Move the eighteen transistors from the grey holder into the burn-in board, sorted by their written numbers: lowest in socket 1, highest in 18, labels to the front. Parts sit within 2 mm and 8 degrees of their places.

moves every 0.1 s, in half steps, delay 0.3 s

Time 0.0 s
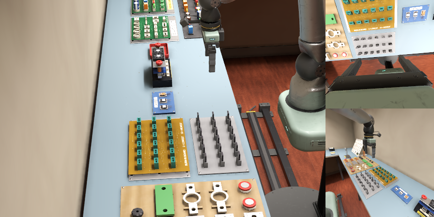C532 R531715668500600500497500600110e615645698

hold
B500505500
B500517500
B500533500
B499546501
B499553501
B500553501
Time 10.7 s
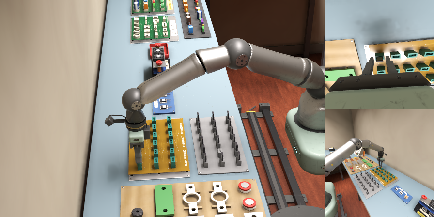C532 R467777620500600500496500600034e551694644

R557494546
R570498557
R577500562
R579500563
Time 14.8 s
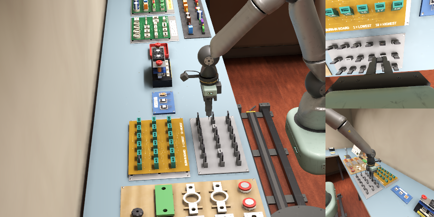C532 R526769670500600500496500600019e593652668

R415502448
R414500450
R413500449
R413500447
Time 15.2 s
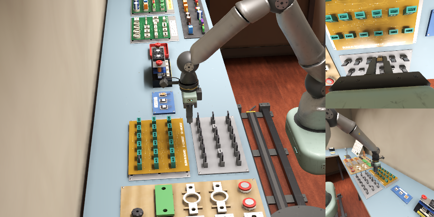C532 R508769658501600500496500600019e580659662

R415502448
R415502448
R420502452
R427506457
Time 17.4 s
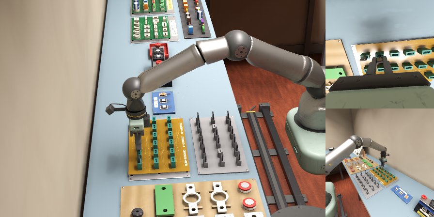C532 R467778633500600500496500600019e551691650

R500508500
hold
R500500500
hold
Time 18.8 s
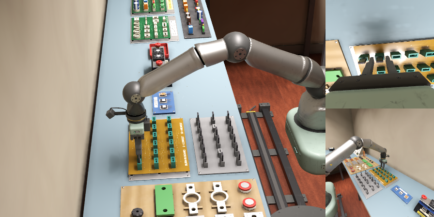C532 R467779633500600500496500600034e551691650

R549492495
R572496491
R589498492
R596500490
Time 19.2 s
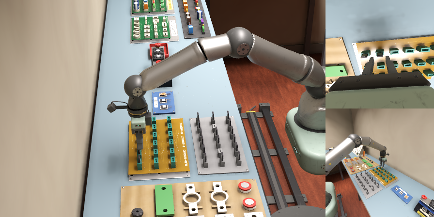C532 R471774633500600500496500600034e556684650

R598500491
R598500491
R599498489
R597500488
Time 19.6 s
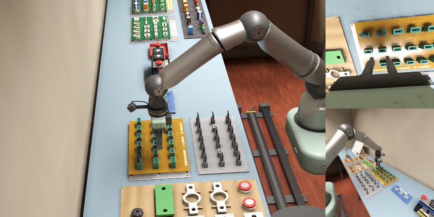C532 R490774631500600500496500600034e569669650

R597500488
R598500491
R598500491
R597500488
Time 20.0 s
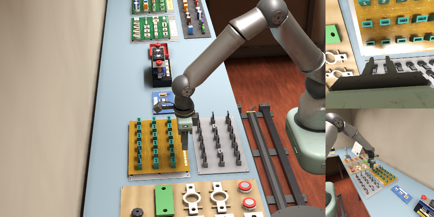C532 R512774628500600500496500600034e582659651

R597500488
R592502490
R583506491
R567514494
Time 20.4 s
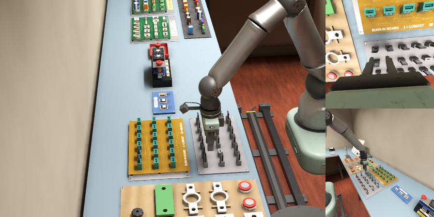C532 R534774626500600500496500600034e596652653

R547522495
R527526496
R513528499
R504524500
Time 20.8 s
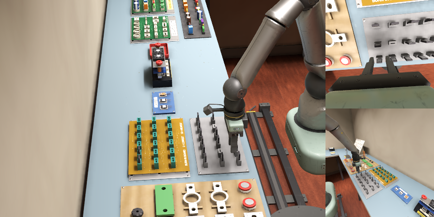C532 R549776625500600500496500600034e602650654

R500520500
R500514500
hold
R500502500
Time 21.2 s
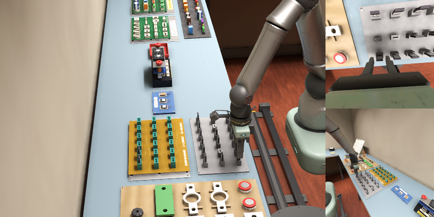C532 R553782624500600500496500600034e600651651

R500502500
hold
hold
hold
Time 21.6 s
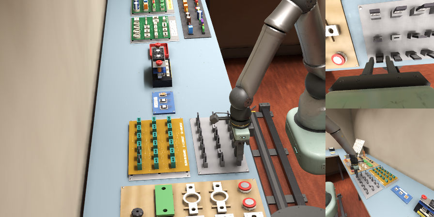C532 R553783624500600500496500600034e599651651

R500500500500500500466
hold
hold
hold
R500492500
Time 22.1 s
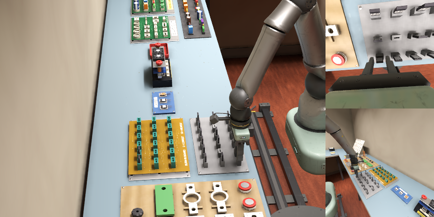C532 R553783624500600500496500600019e599651651

R500478500
R500462500
R500448500
R490448503
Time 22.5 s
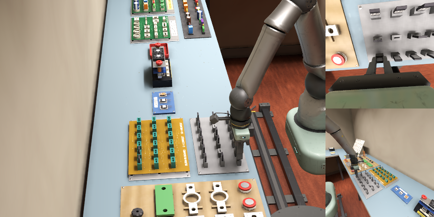C532 R553782624500600500496500600019e601651652

R476458506
R453472512
R429486518
R410494523
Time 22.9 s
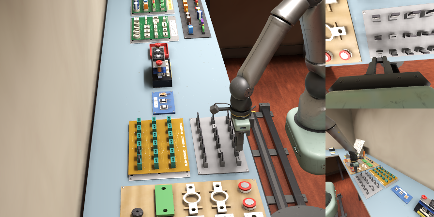C532 R552772625500600500496500600019e607648656

R397498527
R395500528
R393502527
R393500527
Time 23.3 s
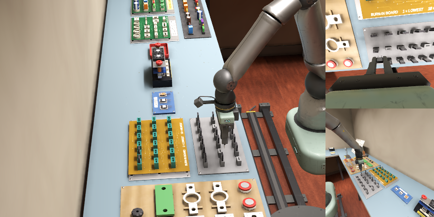C532 R535768629501600500496500600019e596652655

R393500527
R393500527
R393502527
R395502528
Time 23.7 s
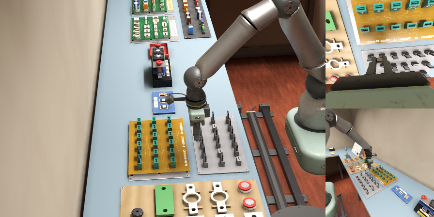C532 R514768634501600500496500600019e585657654

R395500528
R397502527
R408506522
R426510519
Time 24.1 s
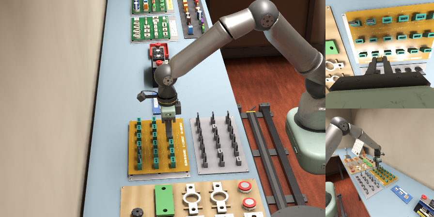C532 R488769641501600500496500600019e565672655

R450514513
R469516507
R484514502
R494510500
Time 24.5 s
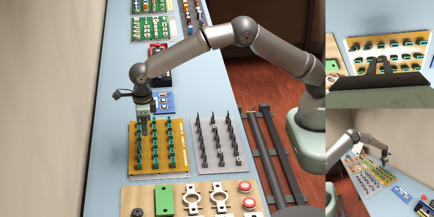C532 R469770646501600500496500600019e554685656

R498506499
R500504500
hold
hold
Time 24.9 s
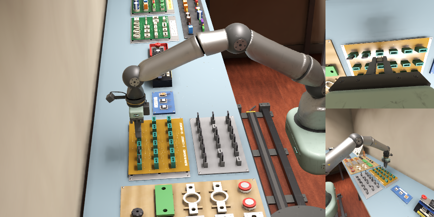C532 R466773646500600500496500600019e552687656

R500510500
R500520500
R500524500
R500522500
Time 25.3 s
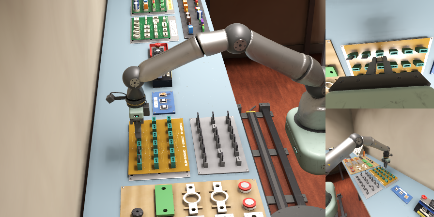C532 R466773646500600500496500600019e552688656

R500520500
R500516500
R500512500
R500508500
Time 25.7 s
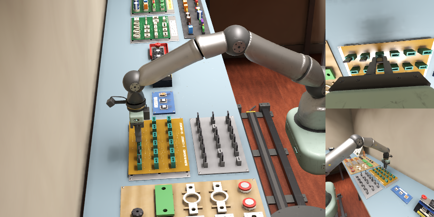C532 R466779646500600500496500600019e551689656

hold
hold
hold
R502500501500500500515
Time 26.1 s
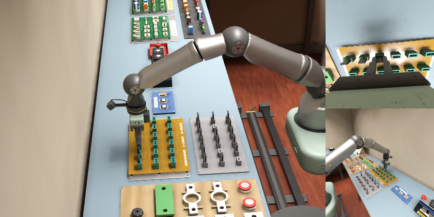C532 R466781646500600500496500600019e550690656

hold
hold
hold
R498490499
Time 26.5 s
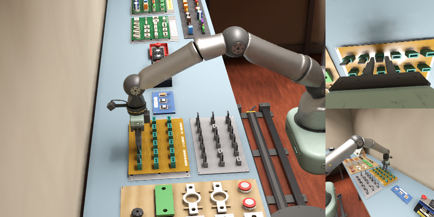C532 R466781646500600500496500600034e550690656

R498474499
R504466501
R510470502
R526482506
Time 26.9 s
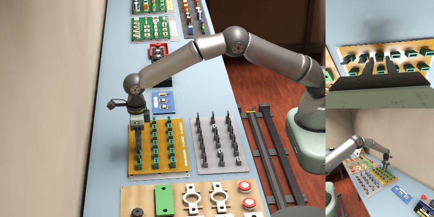C532 R466778646500600500496500600034e551689656

R548492510e534454496
R572496513
R589498515
R595498520
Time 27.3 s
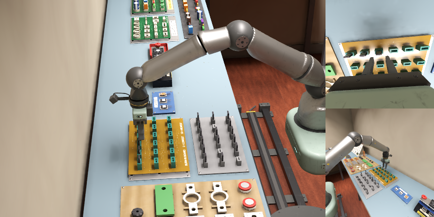C532 R472774648500600500496500600034e556682656

R595498520
R596500518
R598500519
R598500519
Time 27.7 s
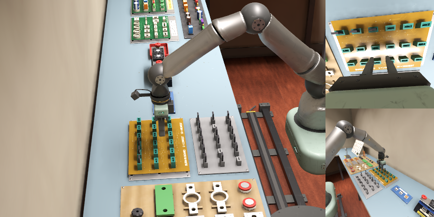C532 R492774651499600500496500600034e569667658

R597500520
R595500520
R596500518
R596500518
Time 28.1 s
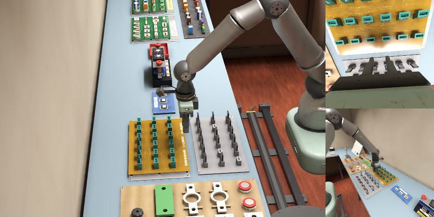C532 R514774656499600500495500600034e583657661

R596500518
R592502518
R583506517
R566514513
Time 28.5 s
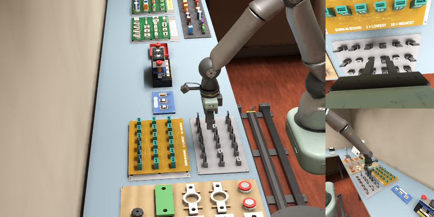C532 R535774660499600500496500600034e598650664

R544522508
R526526506
R514528503
R506526500
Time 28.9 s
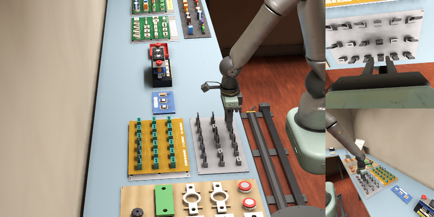C532 R550777663500600500495500600034e606647666

R500520500
R500512500
R500506500
R500504500
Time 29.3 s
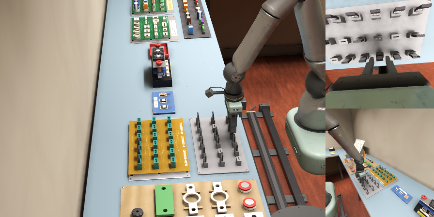C532 R552782663500600500496500600034e603648666

hold
hold
hold
R500498500500500500466
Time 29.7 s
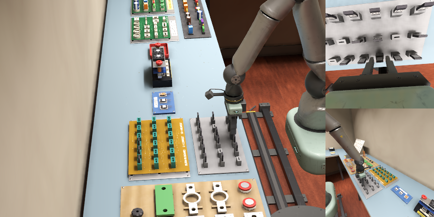C532 R552783663500600500496500600034e601649665

hold
hold
hold
R500494500
R500480500
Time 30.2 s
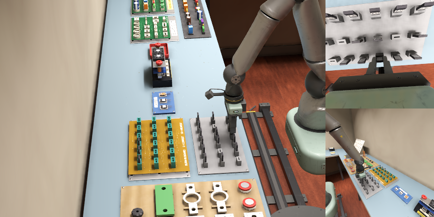C532 R552783663500600500496500600019e601649665

R500462500
R500448500
R492448499
R477458500
R453474499
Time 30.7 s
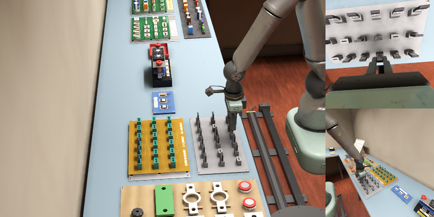C532 R552777663500600500495500600019e609647667

R429486496
R410494495
R399498495
R394500496
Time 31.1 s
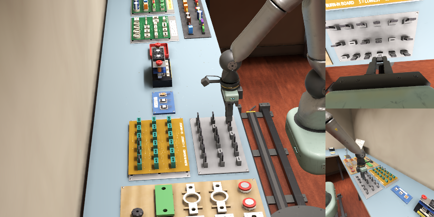C532 R546769663500600500495500600019e610646667

R394502496
R394500496
R393500495
R393500495
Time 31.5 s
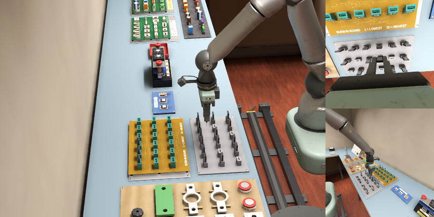C532 R525768662501600500496500600019e594651665

R394500496
R394500496
R394502496
R401504496
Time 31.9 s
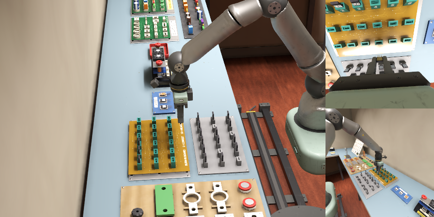C532 R498768661501600500496500600019e573664662

R409506497
R426510497
R449514498
R470516499
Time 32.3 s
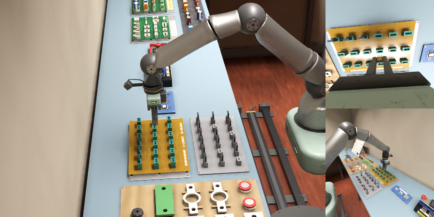C532 R476769660501600500496500600019e558678662

R485514501
R494510500
R498504499
R500502500
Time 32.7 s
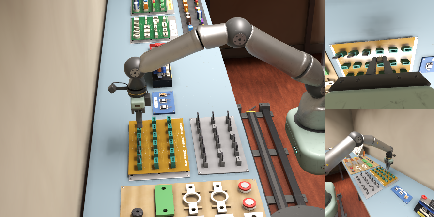C532 R466772659500600500496500600019e552686662

hold
hold
hold
R502510501
